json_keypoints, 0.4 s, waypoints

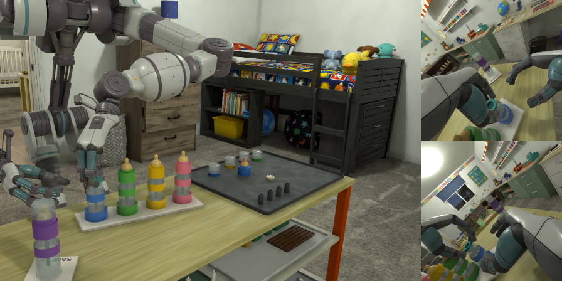R 505 -297 97, 64 73 -25, 75 -66 -1, 72, tips 22 12 153, 29 105 154, 6 104 154. L 567 -226 130, 0 0 -100, -66 75 0, 32, tips 21 -30 153, 30 -83 154, 6 -84 154. Base. Camera 1442 -705 509, -66 70 -27, 72 69 4
{"right": {"points": [428.9, -384.5, 126.8, 470.6, -266.6, 97.0, 540.0, -327.5, 96.5], "thumb": [21.6, 11.7, 153.0], "index": [29.5, 104.5, 154.3], "middle": [6.0, 104.4, 154.1]}, "left": {"points": [567.5, -225.8, 250.1, 550.0, -205.8, 130.2, 584.4, -245.3, 130.1], "thumb": [21.5, -30.3, 153.2], "index": [29.7, -82.7, 154.2], "middle": [6.1, -83.5, 154.2]}, "base": [0.0, 0.0, 0.000]}

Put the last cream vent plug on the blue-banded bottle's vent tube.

{"right": {"points": [428.9, -384.5, 126.9, 470.7, -266.6, 97.1, 540.1, -327.5, 96.5], "thumb": [21.5, 12.1, 153.0], "index": [29.5, 104.4, 154.3], "middle": [6.0, 104.8, 154.1]}, "left": {"points": [569.7, -219.4, 281.5, 546.9, -193.6, 161.6, 591.9, -244.7, 161.4], "thumb": [21.5, -23.7, 153.3], "index": [29.7, -92.5, 154.2], "middle": [6.1, -92.6, 154.3]}}
